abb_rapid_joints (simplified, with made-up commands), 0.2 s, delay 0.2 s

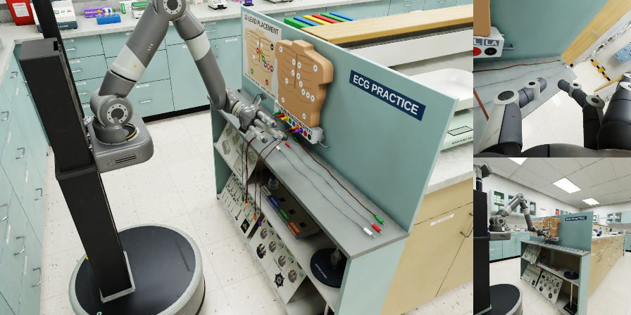R joints -9 33 -7 129 88 -71 60, 600 -214 922, 49 -82 -31, -63 -57 52, 20, tips 0 -23 176, 30 125 157, 0 21 178, -30 125 156. Torso joints 680. Base. Camera 4 -1159 1580, 33 76 -56, 91 -42 -2
MoveAbsJ [-8.5,33.4,-7.5,128.7,88.2,-71.3,60.3], v10, fine, tool0;
g_MoveTo 20.4;
Set_thumb [0.0,-22.6,175.8];
Set_index [30.3,124.5,157.2];
Set_middle [0.0,21.1,177.7];
Set_ring [-30.3,124.9,156.3];
Set_torso [680.1];
Set_base [0.0,0.0,0.0];

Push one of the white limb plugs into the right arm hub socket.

MoveAbsJ [-0.3,38.6,-10.8,118.7,88.0,-62.6,60.7], v300, fine, tool0;
Set_thumb [0.0,-22.4,175.9];
Set_index [30.3,123.9,157.0];
Set_middle [0.0,20.4,177.6];
Set_ring [-30.3,125.5,155.9];
